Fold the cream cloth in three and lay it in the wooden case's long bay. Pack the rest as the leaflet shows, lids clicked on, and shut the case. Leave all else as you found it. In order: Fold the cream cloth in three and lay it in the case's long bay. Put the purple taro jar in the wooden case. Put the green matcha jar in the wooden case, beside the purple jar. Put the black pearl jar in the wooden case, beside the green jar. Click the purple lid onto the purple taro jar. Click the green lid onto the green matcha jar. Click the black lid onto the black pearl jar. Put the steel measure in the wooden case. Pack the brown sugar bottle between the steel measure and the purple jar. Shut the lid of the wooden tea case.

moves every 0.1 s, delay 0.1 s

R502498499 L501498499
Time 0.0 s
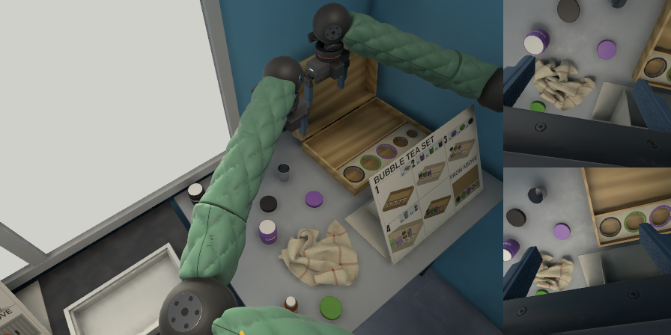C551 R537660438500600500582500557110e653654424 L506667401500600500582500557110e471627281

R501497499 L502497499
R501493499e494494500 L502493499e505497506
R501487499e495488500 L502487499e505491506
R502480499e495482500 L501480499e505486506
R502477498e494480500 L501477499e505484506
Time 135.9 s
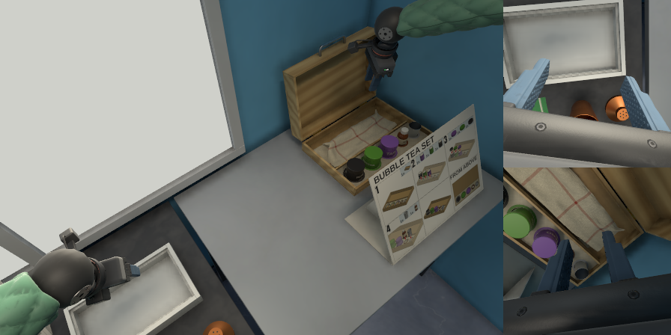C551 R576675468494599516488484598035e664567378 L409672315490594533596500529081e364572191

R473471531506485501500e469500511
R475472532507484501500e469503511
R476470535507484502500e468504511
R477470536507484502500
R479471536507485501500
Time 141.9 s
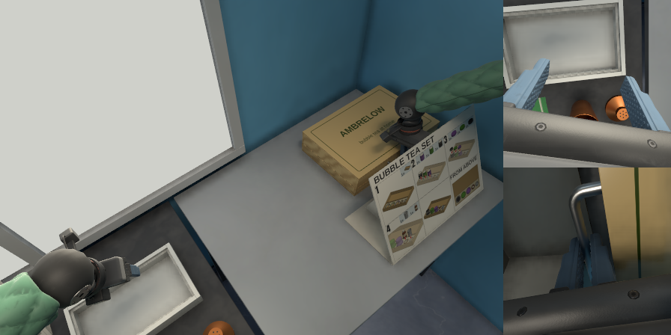C551 R607725424514597480444524579010e672587373 L409672315490594533596500529081e364573191

hold
R501501500500501500510
R501501500500501500505
hold
R500500501500500500500
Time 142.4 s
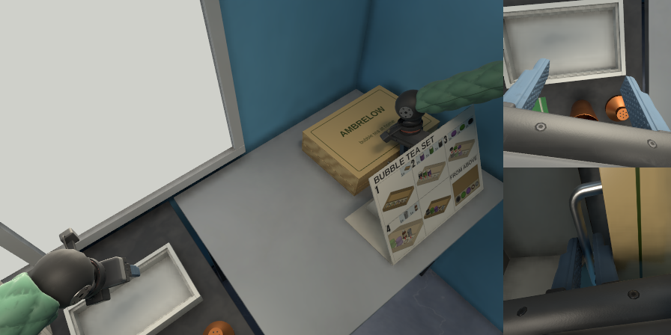C551 R607725424514597480445524580014e672587373 L409672315490594533596500529081e364573191

R499493501
R499481502
R494467504500500500507
R488457506e497481504
R478453505500500500521e491479507
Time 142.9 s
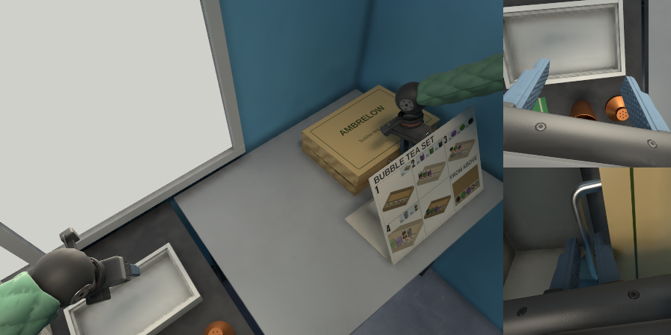C551 R606717425514597480445524580019e674584372 L409672315490594533596501529081e364573191

R467454503e484481510
R460458502500500500518e480484511
R461460500e481487510
R461458501500499501516e480484510
R464460499500499501500
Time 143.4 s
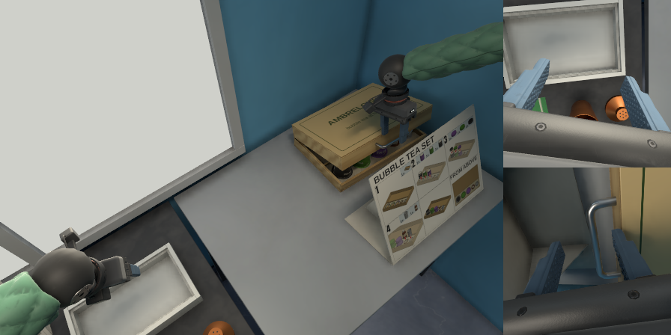C551 R589695426514597480446525580063e669573376 L409672316490594533596500529081e364573191

R467462499500499501509
R477471498
R486480498
R496492498
hold
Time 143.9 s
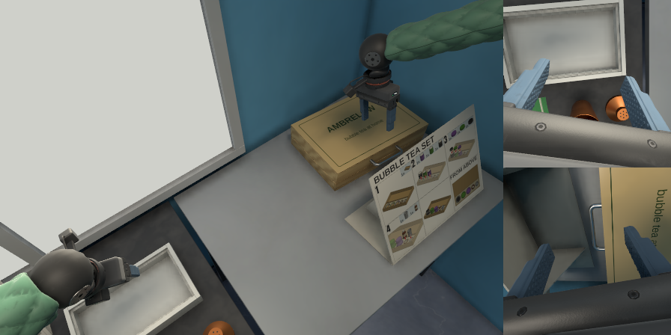C551 R575680426514597480444524579080e664566378 L409672315490594533596500529081e364573191

R501499500
hold
hold
hold
hold
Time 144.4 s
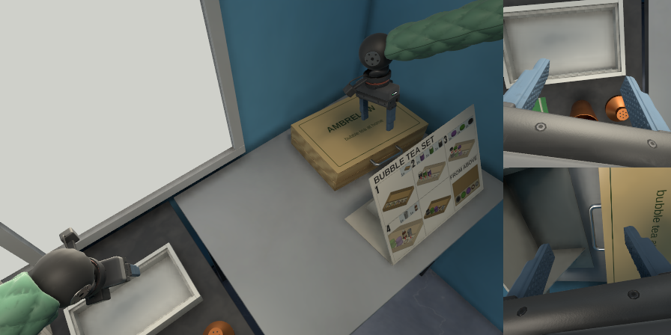C551 R575680426514597480444524579080e663566378 L409672315490594533596500529081e364573191

R502498499
hold
hold
R501499499
hold
